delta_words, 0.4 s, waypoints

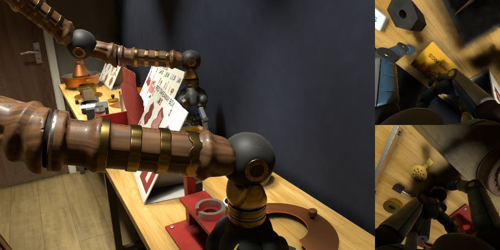R 75 514 486, -1 100 0, -35 0 94, 0, tips 0 17 152, 45 0 179, 0 -24 112, -45 0 179. L -1 513 1397, 0 100 -1, -88 0 -47, 0, tips 0 -17 151, 85 0 179, 0 24 112, -85 0 179. Base. Camera 566, -2 34 94, 100 6 0

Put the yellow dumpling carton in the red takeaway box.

R down 24 away 1 cw 1t500504496i501500501m500498502r499500501 L right 1 down 24 tipaway 1 tipright 1t500496495i501500500m500502501r499500500 B500500500
